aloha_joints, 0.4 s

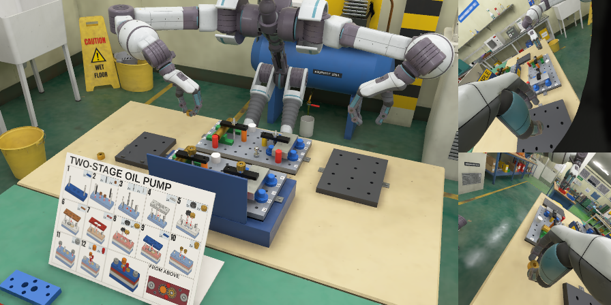R joints 132 63 -96 116 113 -57 -36, 632 -176 67, 0 1 -100, 13 99 1, 16, tips 22 39 153, 34 75 154, 8 75 154. L joints 124 69 -69 79 120 -94 -64, 717 501 198, -1 1 -100, -17 99 1, 40, tips 21 -28 153, 33 -88 155, 9 -88 155. Torso joints 291. Base. Camera 2013 506 877, -78 -29 -55, -35 94 -1
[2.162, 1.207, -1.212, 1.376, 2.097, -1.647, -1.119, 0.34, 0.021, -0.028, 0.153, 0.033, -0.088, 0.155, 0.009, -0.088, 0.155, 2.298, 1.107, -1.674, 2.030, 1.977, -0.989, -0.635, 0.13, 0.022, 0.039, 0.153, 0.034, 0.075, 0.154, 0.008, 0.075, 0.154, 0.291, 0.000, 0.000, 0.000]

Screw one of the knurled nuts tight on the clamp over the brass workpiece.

[2.160, 1.207, -1.207, 1.376, 2.096, -1.649, -1.118, 0.34, 0.022, -0.027, 0.153, 0.033, -0.088, 0.155, 0.009, -0.088, 0.155, 2.372, 0.984, -1.595, 1.936, 2.114, -1.139, -0.704, 0.01, 0.024, 0.060, 0.146, 0.032, 0.065, 0.151, 0.008, 0.066, 0.150, 0.290, 0.000, 0.000, 0.000]
